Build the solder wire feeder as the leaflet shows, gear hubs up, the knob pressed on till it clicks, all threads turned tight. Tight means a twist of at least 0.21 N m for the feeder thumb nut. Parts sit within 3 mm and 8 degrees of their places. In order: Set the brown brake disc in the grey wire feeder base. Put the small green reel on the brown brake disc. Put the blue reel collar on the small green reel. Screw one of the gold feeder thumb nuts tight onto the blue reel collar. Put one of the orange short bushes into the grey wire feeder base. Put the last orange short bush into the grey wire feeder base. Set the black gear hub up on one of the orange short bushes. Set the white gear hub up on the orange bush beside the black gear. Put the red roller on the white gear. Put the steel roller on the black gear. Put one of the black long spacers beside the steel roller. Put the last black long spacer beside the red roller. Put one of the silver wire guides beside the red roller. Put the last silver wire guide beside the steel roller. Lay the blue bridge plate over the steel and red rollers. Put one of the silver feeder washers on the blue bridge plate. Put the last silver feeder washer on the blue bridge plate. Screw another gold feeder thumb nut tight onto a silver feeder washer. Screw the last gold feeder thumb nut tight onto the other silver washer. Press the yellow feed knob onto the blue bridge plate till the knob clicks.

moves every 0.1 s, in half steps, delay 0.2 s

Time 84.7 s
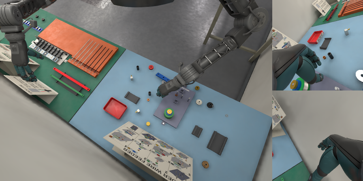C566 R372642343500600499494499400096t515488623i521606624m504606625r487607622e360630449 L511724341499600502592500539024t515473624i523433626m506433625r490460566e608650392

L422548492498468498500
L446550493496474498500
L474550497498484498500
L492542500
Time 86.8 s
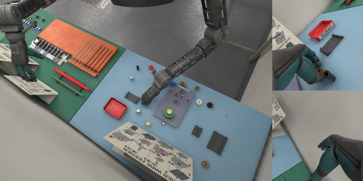C566 R372642343500600499494499400096t515488623i521606624m504606625r487607622e360630450 L493742338500600501580500560024t515473624i523435625m506433625r490460566e587666396

hold
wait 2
Lt500497500i500505500m500505500
hold
Lt500497501i500506500m500505500
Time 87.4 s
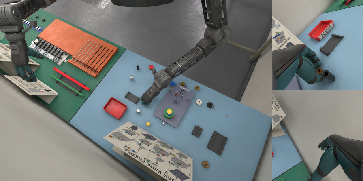C566 R372642343500600499494499400096t515488623i521606624m504606625r487607622e360630450 L494742338500600501580500560024t515472624i523434625m506434625r490460566e587666396

Lt500497501i500506500m500505500
Lt500496500i500506500m500505500
Lt500494500i500507500m500505500
Lt500493499i500507499m500505500
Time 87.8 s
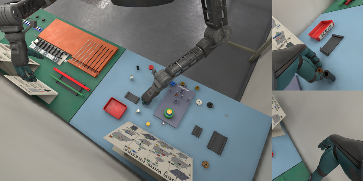C566 R372642343500600499494499400096t515488623i521606624m504606625r487607622e360630450 L494742338500600501580500560013t515469625i524441626m506441625r490460566e587666396

Lt500499499i500502499m500505500
Lt501495498i499504498m500501499
Lt501490497i499506498m500502498r500500499
Lt502485496i498507498m499504497r500500497
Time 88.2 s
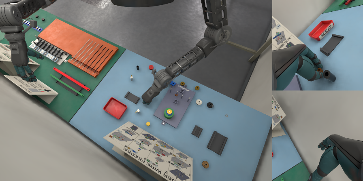C566 R372642343500600499494499400096t515488623i521606624m504606625r487607622e360630450 L494742338500600500580500560009t514468625i524444626m506445626r490460566e587666396

Lt502485496i498508498
L500494502m500505497r500500497
L500476500t501487496r500500497
L506456500500498500500
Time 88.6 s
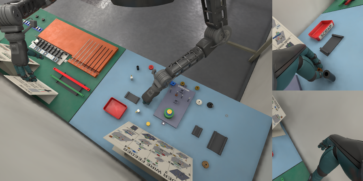C566 R372642343500600499494499400096t515488623i521606624m504606625r487607622e360630450 L494742338500600501580500560006t515466624i524444626m506444625r490460563e588666396

L528438499498494500500i498509497r500500497
L554434501500488500500
L578442504500484500500m499506498r500499497
L592454502500484500500
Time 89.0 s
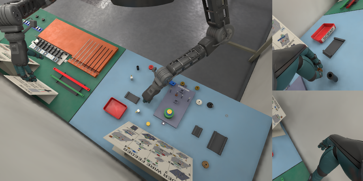C566 R372642343500600499494499400096t515488623i521606624m504606625r487607622e360630450 L497733339500600500578500562006t515466624i524444626m507444625r490460560e594663398

L600464503500484500500
L602466503500482500500r500499498
L602470503500482500500
L602476503500484500500
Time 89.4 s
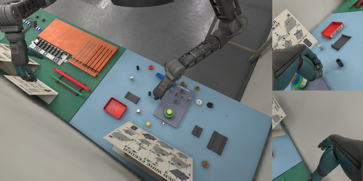C566 R372642343500600499494499400096t515488623i521606624m504606625r487607622e360630450 L516724339500600500570500571006t515465624i524445626m506444625r490459557e610654405

L600484501500484500500
L594494503500484500500
L580512504500486500500
L560528503500488500500
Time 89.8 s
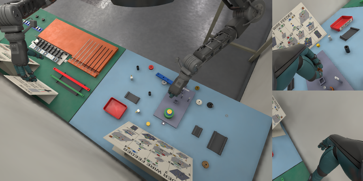C566 R372642343500600499494499400096t515488623i521606624m504606625r487607622e360630450 L536719339500600500561500579006t515465624i524445626m506444625r490458556e622642411

L534536500502492500500
L514532499502494500500
L504518498
hold
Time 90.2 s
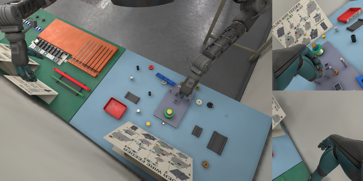C566 R372642343500600499494499400096t515488623i521606624m504606625r487607622e360630450 L547724340499600501555500583006t515466624i524445626m506444625r490458556e624640414

L502500500498500498500
hold
hold
hold
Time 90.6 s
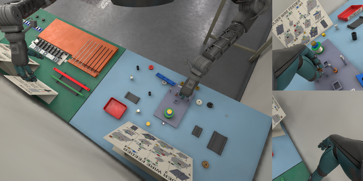C566 R372642343500600499494499400096t515488623i521606624m504606625r487607622e360630450 L547726340500600500554500584006t515466624i524445626m506444625r490458556e623641414

L500502500500500504500
L500508502502500508500
L502512502502500508500
L502512500
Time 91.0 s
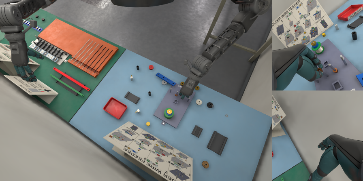C566 R372642343500600499494499400096t515488623i521606624m504606625r487607622e360630450 L547726340498600500554501584006t515466624i524445626m506444625r490458556e624640414

L500512500
L498512502
L500512500
L500512500
